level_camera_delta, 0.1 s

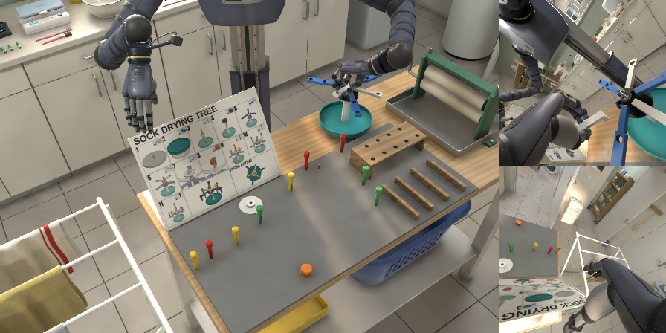R -306 789 1004, 0 100 0, -2 0 -100, 96, tips 15 -12 123, 21 106 124, 4 106 125, -13 107 122, -28 104 102. L 249 905 1233, -35 93 -4, 73 25 -63, 9, tips 15 -34 124, 24 -59 125, 6 -59 125, -10 -43 56, -22 -42 51. Base. Camera 1984, -4 71 71, 100 5 0

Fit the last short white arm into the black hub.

R500500500t500500500i500500500r500500500 L496501541502529505491t501488496i499506498m500506498r500500500l501501500 B500500500
